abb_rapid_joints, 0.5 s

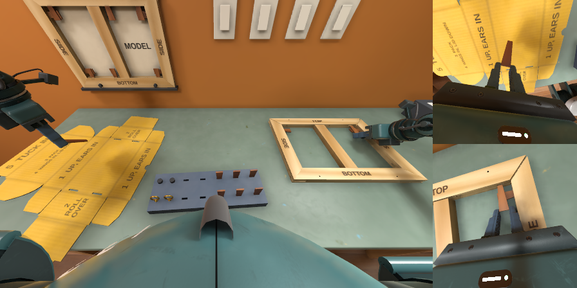R joints 92 82 -108 79 -83 35 -5, 527 -578 816, 63 -2 -78, -3 -100 0, 20. L joints 128 82 -117 107 -82 99 -6, 381 428 937, 0 0 -100, -50 -87 0, 19. Torso joints 289. Base. Head 0 47. Camera 109 0 1216, 68 0 -73, 0 -100 0
T_ROB_R: MoveAbsJ [91.6,82.4,-108.2,78.7,-83.2,34.7,-4.8], vmax, fine, tool0;
T_ROB_R: g_MoveTo 20.3;
T_ROB_L: MoveAbsJ [128.2,81.8,-116.9,106.9,-81.7,99.1,-5.5], vmax, fine, tool0;
T_ROB_L: g_MoveTo 19.4;
Set_torso [288.7];
Set_base [0.0,0.0,0.0];
Set_head [0.0,47.1];

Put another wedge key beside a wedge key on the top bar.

T_ROB_R: MoveAbsJ [98.1,80.1,-116.4,76.5,-80.0,33.5,-6.0], vmax, fine, tool0;
T_ROB_R: g_MoveTo 19.1;
T_ROB_L: MoveAbsJ [129.7,81.5,-118.4,106.7,-81.3,99.1,-5.5], vmax, fine, tool0;
T_ROB_L: g_MoveTo 0.0;
Set_torso [287.1];
Set_base [0.1,0.0,0.0];
